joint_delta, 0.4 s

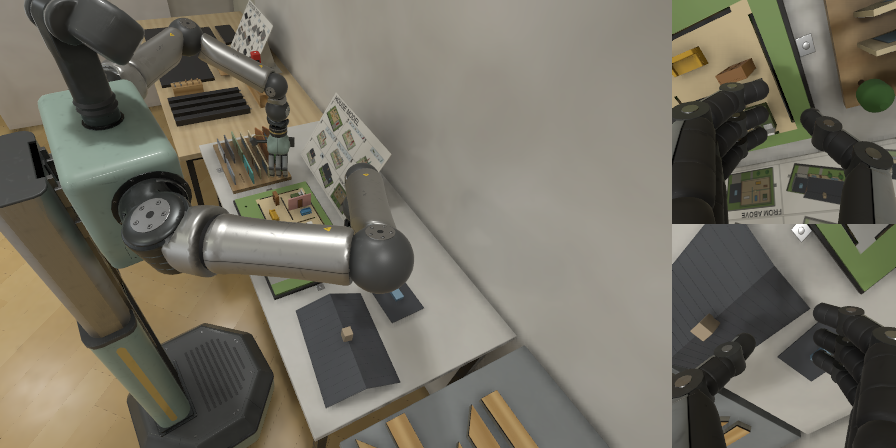R joints 107 51 -118 117 -72 3 113, 462 -261 161, 0 0 -100, 75 66 0, 49, tips 0 -34 145, 23 32 146, 0 33 147, -23 33 147. L joints 97 44 -117 96 -66 7 20, 525 258 100, -5 -7 -100, 54 84 -8, 27, tips 0 23 145, 23 -21 147, 0 -21 147, -23 -21 147. Torso joints 806. Base. Camera 45 -717 995, 42 54 -73, 83 -55 7

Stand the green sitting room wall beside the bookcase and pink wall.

R501500500500499501500500t500500500i500500500m500500500r500500500 L550598424475496523122499t500500500i500500500m500500500r500500500 T499 B500500500
